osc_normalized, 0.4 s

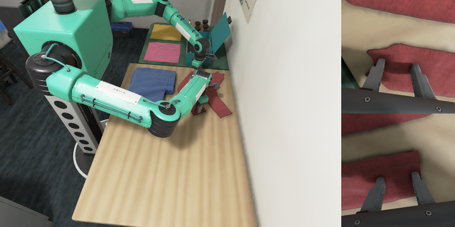R 607 6 14, 1 0 -100, 47 -88 0, 45. L 606 304 14, 0 0 -100, -46 -89 0, 44. Base. Camera 504 -701 804, -4 63 -77, 100 9 3

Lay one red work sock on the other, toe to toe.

[0.000, 0.000, 0.000, 0.007, 0.008, 0.003, 0.24, 0.000, 0.000, 0.000, 0.000, 0.000, 0.000, 0.20, 0.000, 0.000, 0.000]
